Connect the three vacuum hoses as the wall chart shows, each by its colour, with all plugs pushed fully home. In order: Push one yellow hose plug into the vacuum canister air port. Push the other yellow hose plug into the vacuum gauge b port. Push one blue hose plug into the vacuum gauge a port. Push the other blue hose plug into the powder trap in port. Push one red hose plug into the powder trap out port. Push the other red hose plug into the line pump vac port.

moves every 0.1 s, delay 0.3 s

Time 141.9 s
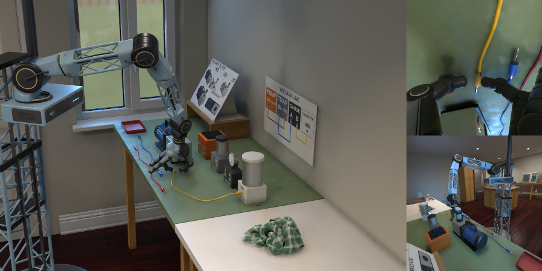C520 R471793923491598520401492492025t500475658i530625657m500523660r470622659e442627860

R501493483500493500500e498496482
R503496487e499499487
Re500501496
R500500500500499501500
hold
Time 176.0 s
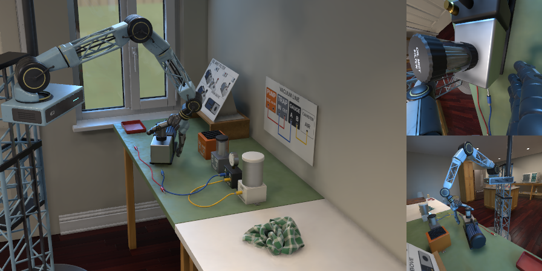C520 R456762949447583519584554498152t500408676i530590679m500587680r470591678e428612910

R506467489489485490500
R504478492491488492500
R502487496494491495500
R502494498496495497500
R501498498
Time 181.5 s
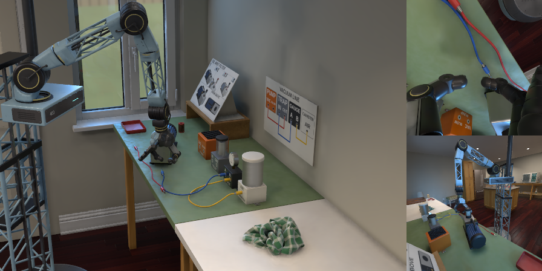C520 R459774907508598517408501539025t500475658i530622659m500523660r470625657e431597867

R495518504502482502500
R496515504502484502500
R497511503501487502500
R499507501500492501500
R499504501500496500500
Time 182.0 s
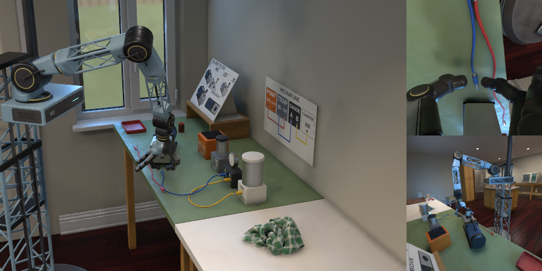C520 R455785909495598520400495500025t500475658i530622659m500523660r470625657e438618841

hold
hold
R502504502500498500500
R502509504500497501500
R501511505500498501500
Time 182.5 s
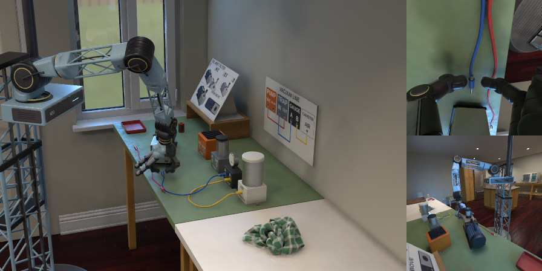C520 R454789910491598519401493486025t500475658i530622659m500523660r470625657e439626836

R500510505t500502500m500499500
R499508504t500505500m500495500
R499505503
R500503502t500504500m500495500
Rt500503500m500495500
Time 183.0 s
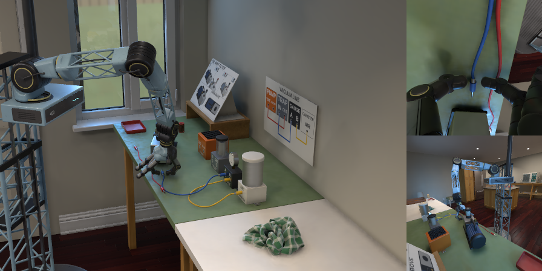C520 R455793912489598519402492482024t500475658i530622659m500523660r470625657e440631836

Rt500503500m500495500
Rt500503499m500495500
Rt500504499m500495500
Rt500504500m500495500
Rt500504500m500495500
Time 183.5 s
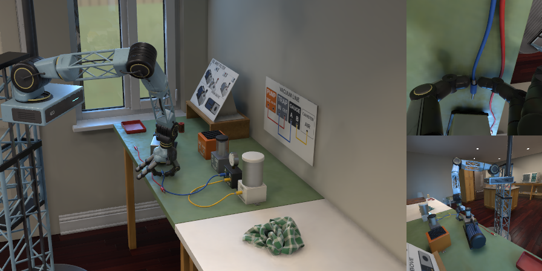C520 R455795913489598519402492483011t500481658i530622659m500515660r470625657e441632838

Rt500501499i500502498m500498499
Rt500503498i500500499m500495497r500498502
R499499500i500499501m500494497r500496503
R499497500i500499501r500496504
R500493500
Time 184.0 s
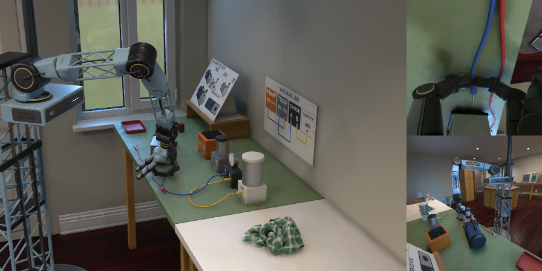C520 R455795913489598519402492483003t500484658i530622659m500510660r470625657e441632838

R501488499r500495504
R501485499r500497502
R500484500
R499485500r500498501
R500490500
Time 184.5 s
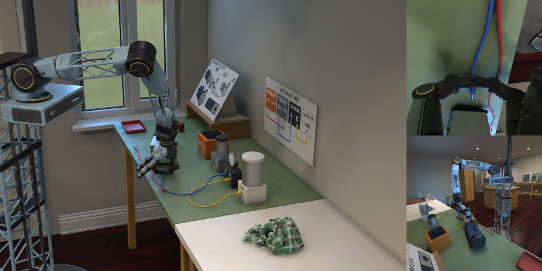C520 R455792913489598519402493483002t500484658i530620661m500509660r470620661e440630837

hold
hold
hold
R501498500500502500500
R504496499500505500500
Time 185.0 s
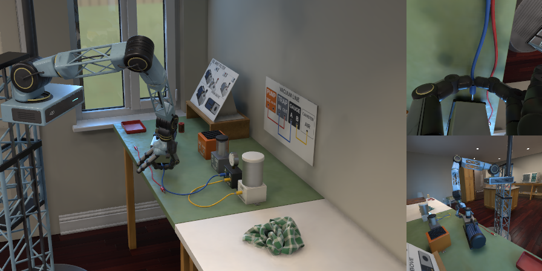C520 R455786913489598519402493483002t500484658i530620661m500509660r470615664e439625836

R518492497500513501500
R534488496499521502500
R545488496499526502500
R550491497499528502500
R550494500499528502500
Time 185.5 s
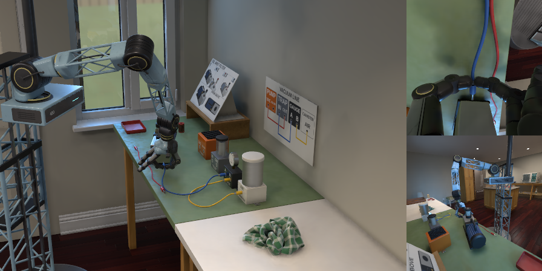C520 R458784912491598520401492493002t500484658i530620661m500509660r470615664e438624835

R546497504500529502500
R539500509500529501500
R532502514500528501500
R523504521500528501500
R515507526500528501500
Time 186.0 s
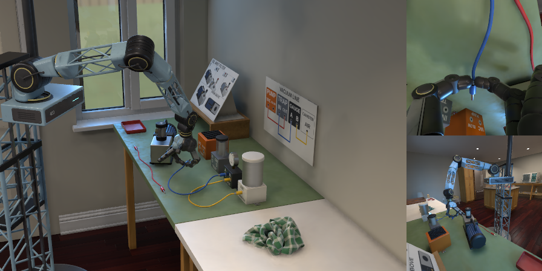C520 R484780912497597522411487544002t500484658i530620661m500509660r470615664e439625837

R506509532501527501500
R499510533501526501500
R498510527500521501500
R499507519500514500500
R501504510500508500500
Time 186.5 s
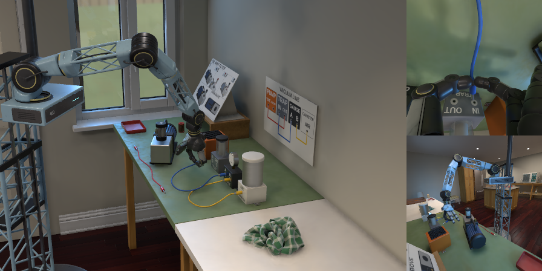C520 R495783924505597523446484583002t500484658i530620661m500509660r470615664e442626856

R501501503500504500500
R501500501
hold
hold
hold
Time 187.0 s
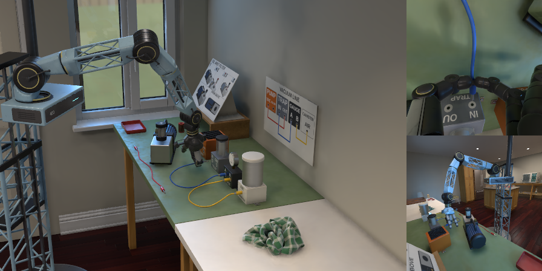C520 R496786933509597521469483594002t500484658i530620661m500509660r470615664e442625871

R500500500500500499500
R502500501
R504500501501500499500
R505499501
R505499501500500499500
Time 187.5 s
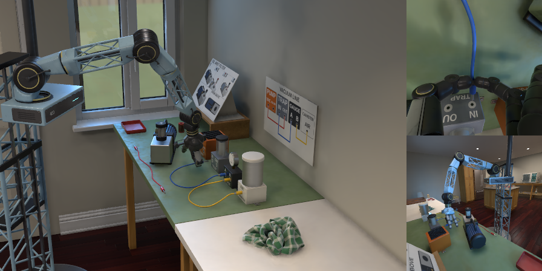C520 R496786933510597521469483594002t500484658i530620661m500509660r470615664e441625872

R504500502500500499500
R504500502
R505500501
R505500501
R504500501
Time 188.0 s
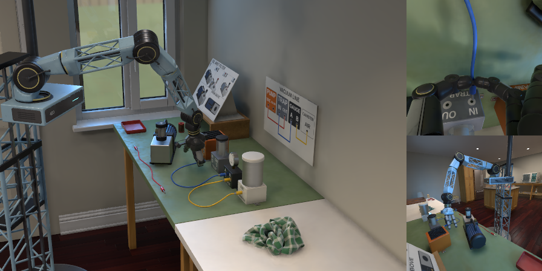C520 R498786934512597522469483593002t500484658i530620661m500509660r470615664e442626872

R504500501
R504499501
R504499502
R505499502500498499500
R505499502500496499500
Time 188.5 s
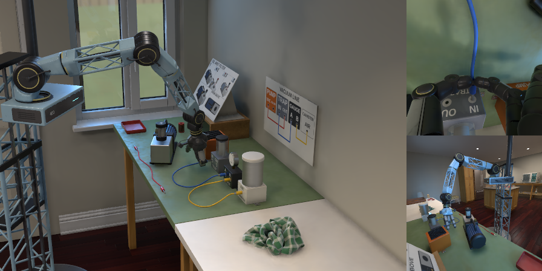C520 R501786935512597522469483593002t500484658i530620661m500509660r470615664e442627872

R505499501501496499500
R505499502501496499500
R506498503501496499500
R507498504500496499500
R506499503500496499500t500504498i500499501m500494497r500499501
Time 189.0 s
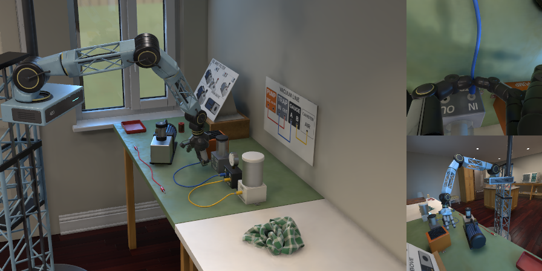C520 R503786936511597523464483592002t500484658i530620661m500509660r470615664e443629870

R507498503501496499500
R509498504t500506497i500498502m500493496r500497502
R510498504m500492496r500496503
R511498506
R509499505t500507496i500498501m500490495r500496502
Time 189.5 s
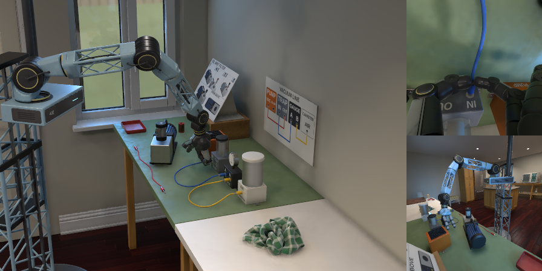C520 R505786936510597524458483589001t500484658i530619662m500509660r470615665e443632868

R509498504
R508498504t500508496i500496503m500489494r500497502
Rt500509495i500493505m500488493r500497502
R507498504
R505498503m500487492r500496502
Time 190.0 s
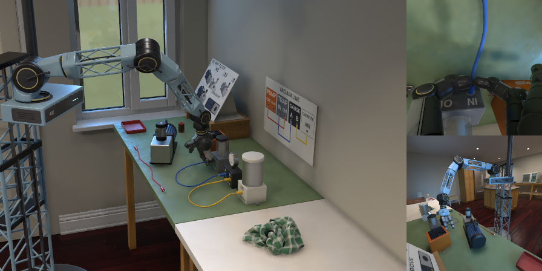C520 R507786937510597524458482589001t500484658i530615665m500509660r470609668e444634868

R502499502t500510495i500496502m500486492r500496502
R500499501
R498500501t500511494i500496502m500485491r500497502
Rt500512493i500494503m500483490r500497502
Ri500493503m500483489r500496502
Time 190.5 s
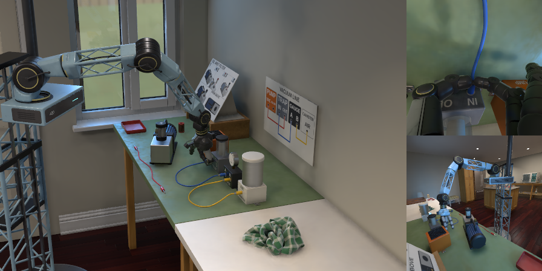C520 R507786937511596524458482589001t500484658i530607670m500509660r470604671e443634868

hold
Rt500513492i500496502m500481488r500496502
Rm500482488
R499500500t500509494i500506497m500488492r500506497
R499499499t500505497i500519489m500497497r500516491
R496496498500502500500t500499499i500518489m500506500r500522486
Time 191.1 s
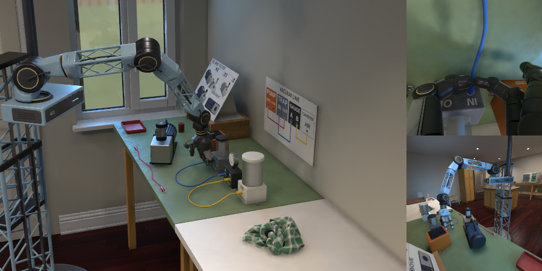C520 R507786937511596524458483589001t500484659i530598674m500508660r470598675e443633868

R490493494500506499500t500494500i500516489m500511500r500519487
R478488485499514499500t500489501i500511491m500515500r500513490
R469486477498522500500t500491499m500511500r500506495
R464488470498527500500t500495499m500505500
R463491465498529500500
R463494463497529500500i500501499
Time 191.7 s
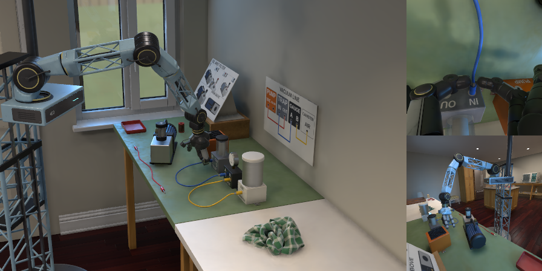C520 R502783934514596523467483593015t500480659i530620661m500518660r470623659e441625871

R464496462497529501500
R466498463497529501500
R467501462497529501500
R468503463496529501500
R469506465496529501500
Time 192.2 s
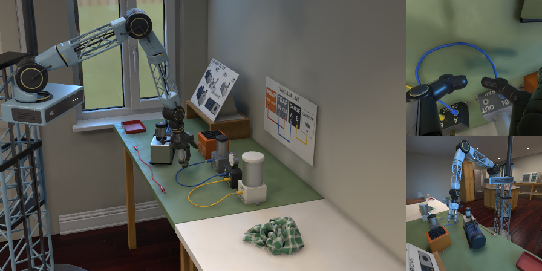C520 R483779916523597510520485597025t500475658i530624657m500523660r470625657e431604894

R470508466497529502500
R471510466498529502500
R474512467498529502500
R477514472498527502500
R483514479498522502500
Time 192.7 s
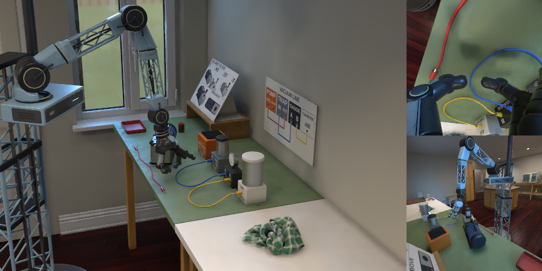C520 R466781896522597494568489572025t500475658i530625657m500523660r470625657e425601908

R489513485499517502500
R495509492499511501500
R498505497499505500500
hold
R500501499500501500500
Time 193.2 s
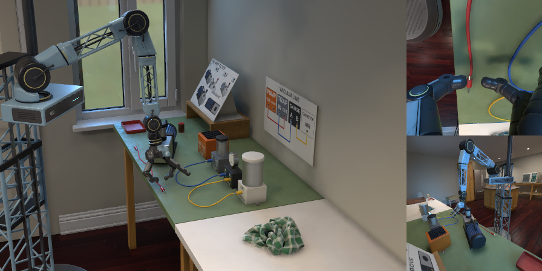C520 R455788882514598484594492534025t500475658i530625657m500523660r470625657e427608910

hold
hold
R501503498500499500500
R501507495500498500500
R501510493
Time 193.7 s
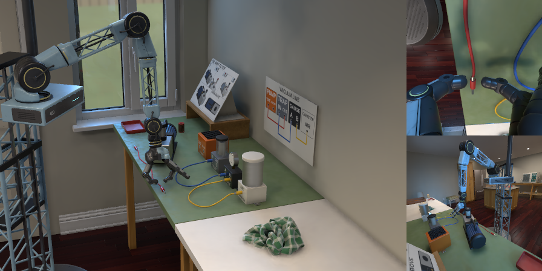C520 R455789881513598482595493529025t500475658i530625657m500523660r470625657e427609911

R501510494t500502500m500499500
R500508496t500505500m500495500
R500506497
R501503499500500500500t500504500m500495500
Rt500503500m500495500
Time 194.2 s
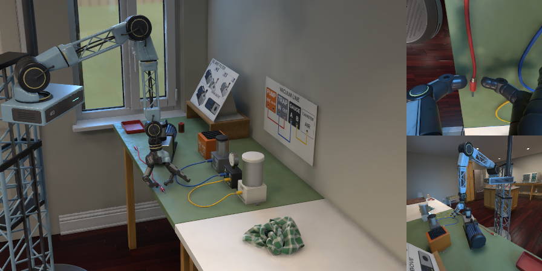C520 R455793879513598483595493531024t500475658i530625657m500523660r470625657e429613909

Rt500503500m500495500
Rt500503500m500495500
Rt500504500m500495500
Rt500504500m500495500
Rt500504500m500495500
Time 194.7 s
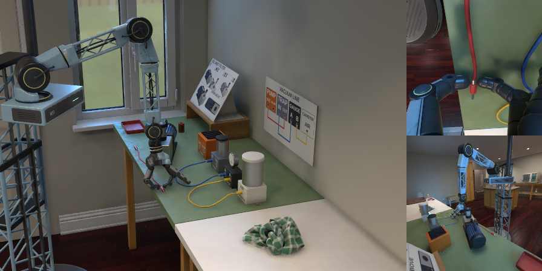C520 R455795878513598482595493531011t500480658i530625657m500515660r470625657e430615909

Rt500500499m500499500
Rt500505497i500497503m500492496r500498501
R500499499t500509494i500494505m500486491r500495504
R500497499t500512493i500493506m500481488r500493506
R500494500i500492506r500492506
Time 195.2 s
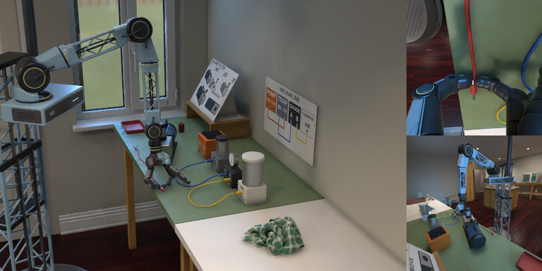C520 R455795878513598483595493531003t500484659i530625657m500510660r470625657e430615909

R500489500t500511494i500492506r500492506
R500484500i500492506m500484490r500492506
R499483499t500507497i500492505m500489494r500492505
R499485499t500505498i500492505m500491496r500492505
R500491500i500492505m500491495r500492505
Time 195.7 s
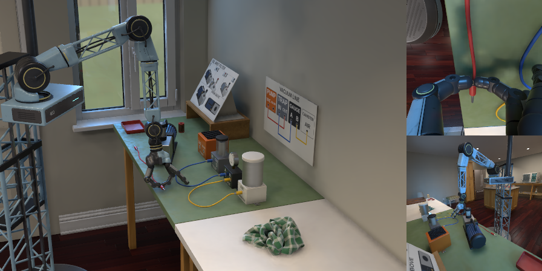C520 R456792878513598483595493531000t500485657i530615664m500509660r470614665e429612908

Rt500506497i500492505r500492505
Rt500504498i500492504m500494497
Ri500499501r500499500
Ri500504498r500504497
R501498500500497500500i500507496r500506496
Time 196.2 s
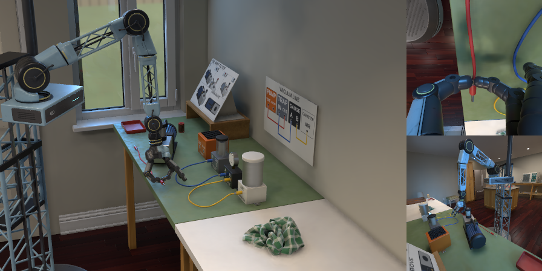C520 R455786878513598483595493531001t500485658i530603672m500509660r470603673e427606908

R502495502500493500500i500506496r500506496
R507492507501486500500i500505497r500505497
R513490513502480500500i500504497r500504498
R519489518503476500500i500504498r500504498
R523490523503473499500i500504497r500504498
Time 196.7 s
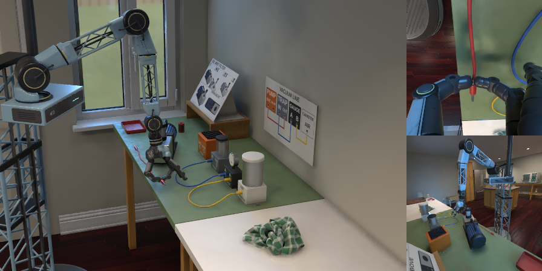C520 R456785878514598483593493536001t500485658i530606671m500509661r470605671e427605908

R525492525503472500500i500504498r500503498
R527494526503473500500i500503498r500503498
R528496526504473500500i500502498
R528498526504473501500i500501499r500502498
R529500526503473501500
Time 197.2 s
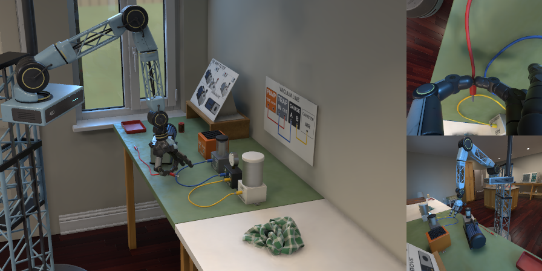C520 R466780889519598495567491573001t500485658i530612667m500509661r470612667e427600899

R529502527503473501500
R529505527504473502500
R531507526504473502500
R530510524503474502500
R528512523503476501500
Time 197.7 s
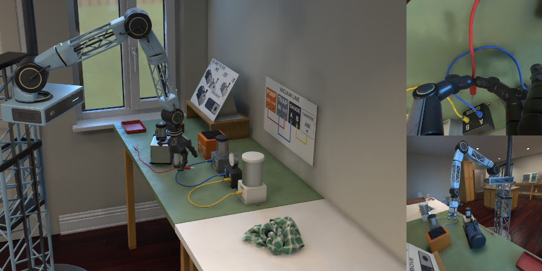C520 R482779904517598508522488597001t500485658i530615665m500509661r470614665e433604881

R524511519503480501500
R519509512502485501500
R513506507502490501500
R507504505501495500500
R504502501
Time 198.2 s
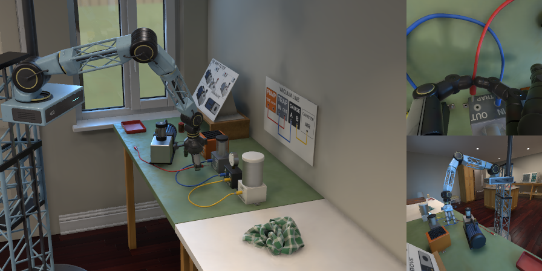C520 R497784917506598518477484596001t500485658i530615665m500509661r470614665e441624859

Rr500501500
R499500500501500500500r500500501
Ri500498502r500497502
Ri500496502r500498502
R500499500i500497502
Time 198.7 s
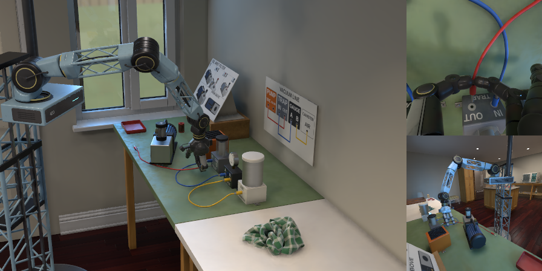C520 R501787919504598519467483593001t500485658i530615665m500509661r470615665e443631856

R502499500r500499501
R504499501i500498501r500502499
R504499501
R504499501
R505499501r500499500
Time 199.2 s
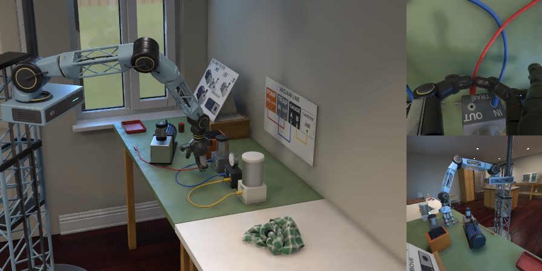C520 R501786919504598520467482593001t500485658i530612667m500509661r470614666e443631855

R505499501
R504499501r500496503
R503500501i500498502m500493496r500493504
R504500502t500505498i500496503m500492496r500493505
R505500502t500505497i500493504m500492495r500494504
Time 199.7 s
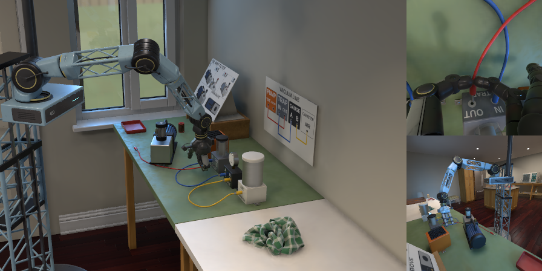C520 R504786920504598520467482593001t500485658i530609668m500509661r470614666e443632855

R505499502t500506497m500491495r500493504
R504500501500499499500i500494503
R504500501i500494503r500495503
R504499502500498500500i500494503r500494503
R505498502500497500500
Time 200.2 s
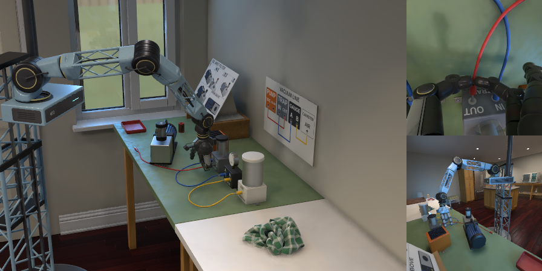C520 R506786921504598520467482593001t500485658i530603672m500509661r470605671e443634856

R505499502500497499500
R506499502500497499500t500507496i500498501m500489494r500497501
R507498503501497499500t500508495m500487492
R508498503501497499500t500510494m500485491
R506498502500497499500m500484490
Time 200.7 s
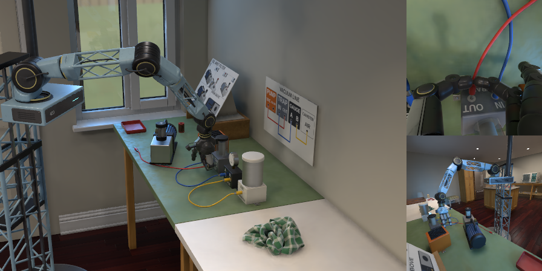C520 R508786921503598520464483592001t500485658i530596675m500509661r470597675e444636856

R507497504t500511494r500501500
R509498504i500501499m500483489r500502499
R511498504t500512493m500482489
R511497505m500481488
R509498504t500513492
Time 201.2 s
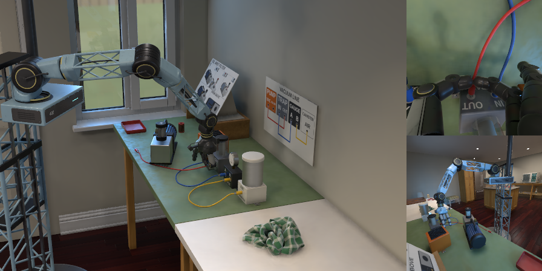C520 R510786922503598520460483590000t500485658i530595676m500509660r470595676e444638856

R509497504i500499501m500480487r500499500
hold
hold
R505498502
R503498501
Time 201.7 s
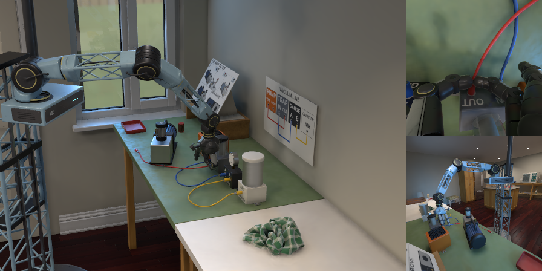C520 R512786923503598520460483590000t500485659i530596675m500509661r470596675e444640857

R501499501
R499499500
R497500499
hold
hold
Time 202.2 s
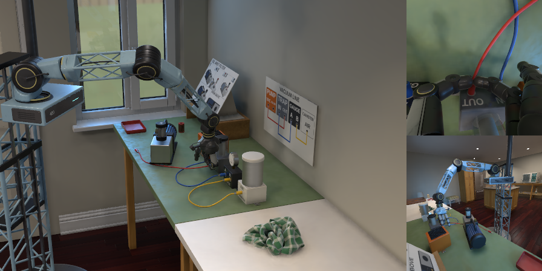C520 R512786923503598520460483590000t500485659i530595676m500509661r470595676e444639857

R501500501
R504500502
R507499503
R508499503
R509499503
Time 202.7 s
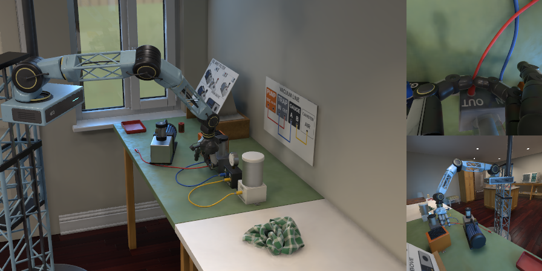C520 R512786923503598520459483590000t500485659i530595676m500509661r470595676e444639857

R508499503
R506499502
R504499502
R503499501
R502499501
hold
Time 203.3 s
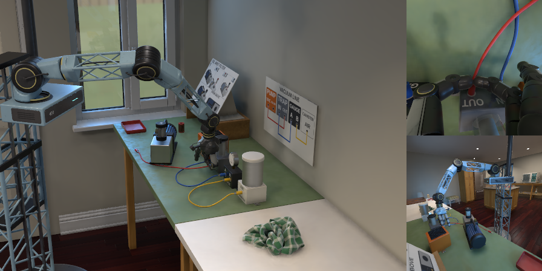C520 R512786923503598520460483590000t500485659i530595676m500509661r470595676e444640857

R502499501
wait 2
R501499501
R500500501r500500501
Rt500509494i500507496m500487491r500507497
Rt500502497i500519490m500498496r500520489
Rt500497499i500522486m500507499r500524485
R500500500t500496500i500520486m500508500r500521485
R500499500500500500500t500496500m500509501
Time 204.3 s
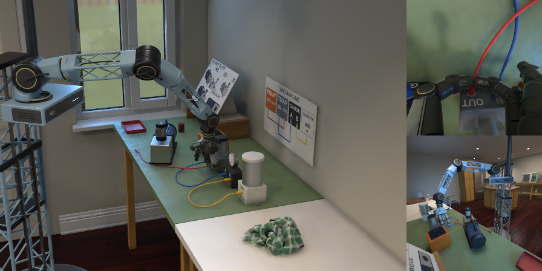C520 R512786923504598520460483590000t500485659i530596676m500509661r470597675e444639857

Rt500496500i500508493m500504500
Rm500501500r500504496
R500499499500499500500t500497500i500502498m500501500
R495494498500497500500t500496500m500504500
R489487496500493499500t500493500m500507500r500504496
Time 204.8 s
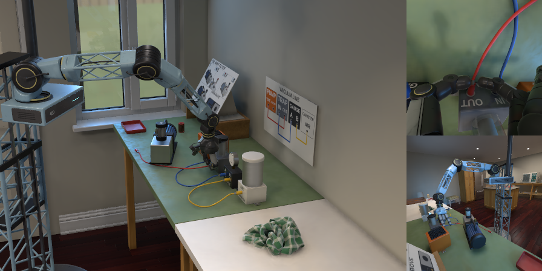C520 R512786923503598520459483590013t500481658i530623659m500517660r470622660e444639857

R478476493499488499500t500490501m500510500
R467468491499485499500t500490500m500510500
R458464493500483499500
R452466495500482499500t500496500
R449469498500482499500
